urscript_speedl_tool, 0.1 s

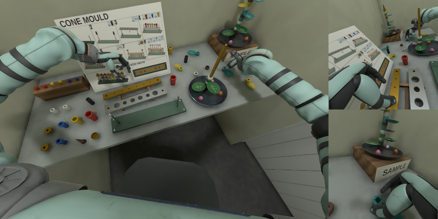R 335 439 490, -38 85 37, 69 0 72, 20, tips 13 17 104, 13 63 106, 5 36 62. L -174 336 344, 36 91 -22, -52 0 -85, 21, tips 13 -16 105, 13 -62 105, 5 -37 62. Base. Camera 465, -2 89 46, 100 3 0

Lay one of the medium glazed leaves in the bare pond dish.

speedl(in_tool([-0.016, 0.002, 0.026, 0.00, 0.00, 0.00]), a=5) # right
rq_move(192) # right
set_thumb([0.000, 0.000, 0.000]) # right
set_index([0.000, 0.000, 0.000]) # right
set_middle([0.000, 0.000, 0.000]) # right
speedl(in_tool([0.000, 0.000, 0.000, 0.00, 0.00, 0.00]), a=5) # left
rq_move(190) # left
set_thumb([0.000, 0.000, 0.000]) # left
set_index([0.000, 0.000, 0.000]) # left
set_middle([0.000, 0.000, 0.000]) # left
set_base([0.000, 0.000, 0.00])
